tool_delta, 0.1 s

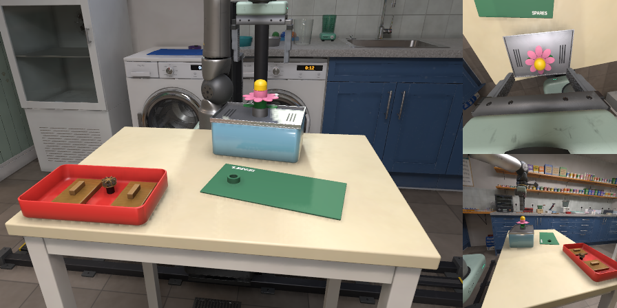R 70 122 830, 1 100 0, -96 0 27, 110. Camera 360, 0 41 91, 100 1 0

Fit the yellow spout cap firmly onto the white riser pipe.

R500500482500500500501
